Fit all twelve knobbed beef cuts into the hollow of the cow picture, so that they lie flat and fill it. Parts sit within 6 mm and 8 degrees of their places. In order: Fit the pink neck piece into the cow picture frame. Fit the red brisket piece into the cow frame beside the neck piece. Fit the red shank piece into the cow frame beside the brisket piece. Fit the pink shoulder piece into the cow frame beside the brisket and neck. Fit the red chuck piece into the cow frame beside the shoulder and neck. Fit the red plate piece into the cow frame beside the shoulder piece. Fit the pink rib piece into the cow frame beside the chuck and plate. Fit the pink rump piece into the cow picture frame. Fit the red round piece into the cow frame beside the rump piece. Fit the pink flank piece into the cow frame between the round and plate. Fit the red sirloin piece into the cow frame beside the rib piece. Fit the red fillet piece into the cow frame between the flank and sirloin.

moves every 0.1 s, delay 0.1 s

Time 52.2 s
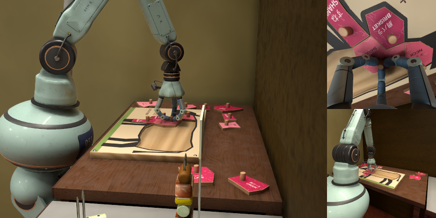C514 R510601609501600499596500529016t500482632i512508632m486508632e466462599

Rt500498500m496502500
hold
hold
hold
R500497500
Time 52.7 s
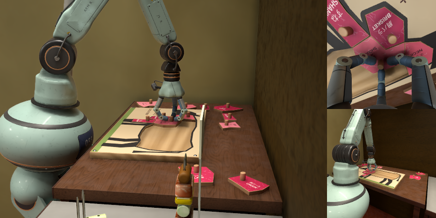C514 R510601609501600499596500529027t500479633i519511632m481511632e466462599

R500492500
R500487499
R501484495
R505483485
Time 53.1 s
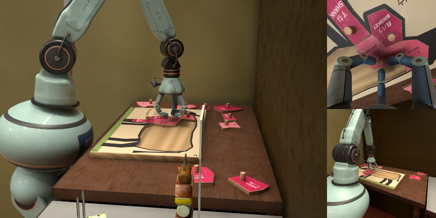C514 R510597608501600499596500529027t500479633i519511632m481511632e464460599

R509484473
R514487459
R518491449
R519496444
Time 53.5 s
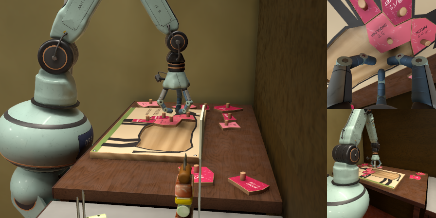C514 R515590594501600500596499529027t500479633i519511632m481511632e460458594

R519499443
R520500442
R520500442
R520500442499501501500
